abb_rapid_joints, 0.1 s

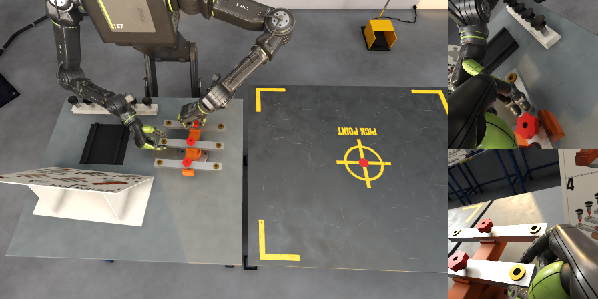R joints 22 20 -57 105 10 -38 91, 431 107 81, 2 84 -54, 100 -3 -1, 13, tips 16 26 124, 17 65 125, 6 45 63, -10 43 56, -22 42 51. L joints 79 70 -101 115 111 -51 -65, 349 220 104, 1 1 -100, 8 100 1, 44, tips 15 -17 124, 23 -76 125, 6 -76 125, -10 -40 66, -22 -39 59. Torso joints 412. Base. Camera 897 385 965, -45 -4 -89, -5 100 -3
T_ROB_R: MoveAbsJ [22.5,19.7,-57.3,104.9,10.3,-37.7,90.5], vmax, fine, tool0;
T_ROB_R: g_MoveTo 13.4;
T_ROB_R: Set_thumb [16.4,26.4,123.6];
T_ROB_R: Set_index [16.7,64.6,125.0];
T_ROB_R: Set_middle [6.3,45.0,62.5];
T_ROB_R: Set_ring [-10.5,43.0,55.6];
T_ROB_R: Set_little [-21.8,41.5,51.2];
T_ROB_L: MoveAbsJ [79.4,69.7,-101.1,114.5,111.3,-51.0,-64.6], vmax, fine, tool0;
T_ROB_L: g_MoveTo 43.8;
T_ROB_L: Set_thumb [15.2,-17.0,123.9];
T_ROB_L: Set_index [23.3,-75.6,125.2];
T_ROB_L: Set_middle [5.9,-76.0,124.6];
T_ROB_L: Set_ring [-10.2,-40.0,66.2];
T_ROB_L: Set_little [-21.7,-39.4,59.4];
Set_torso [412.3];
Set_base [0.0,0.0,0.0];

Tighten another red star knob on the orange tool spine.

T_ROB_R: MoveAbsJ [22.6,19.7,-57.4,104.7,10.5,-37.6,90.5], vmax, fine, tool0;
T_ROB_R: g_MoveTo 0.3;
T_ROB_R: Set_thumb [20.1,60.3,109.7];
T_ROB_R: Set_index [20.9,32.5,109.9];
T_ROB_R: Set_middle [6.3,45.0,62.4];
T_ROB_R: Set_ring [-10.7,43.3,55.2];
T_ROB_R: Set_little [-20.9,40.6,51.9];
T_ROB_L: MoveAbsJ [79.7,74.5,-101.6,120.6,102.9,-43.1,-46.4], vmax, fine, tool0;
T_ROB_L: g_MoveTo 43.6;
T_ROB_L: Set_thumb [15.0,-17.2,123.9];
T_ROB_L: Set_index [23.1,-75.3,125.2];
T_ROB_L: Set_middle [5.9,-76.1,124.6];
T_ROB_L: Set_ring [-10.3,-40.1,66.0];
T_ROB_L: Set_little [-21.4,-39.4,59.5];
Set_base [0.0,0.1,0.0];
